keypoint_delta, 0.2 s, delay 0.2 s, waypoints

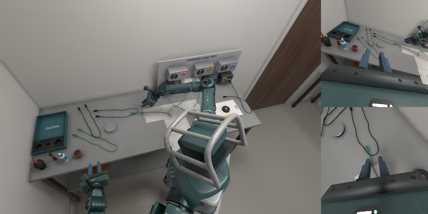R -91 1048 843, -63 78 5, 7 -1 100, 23. L -285 866 311, -31 38 87, 94 -1 34, 27. Base. Camera 1139, 3 79 62, 100 -3 0

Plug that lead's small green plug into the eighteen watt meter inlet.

R458529493507499475493499474 L499501500 B500500500
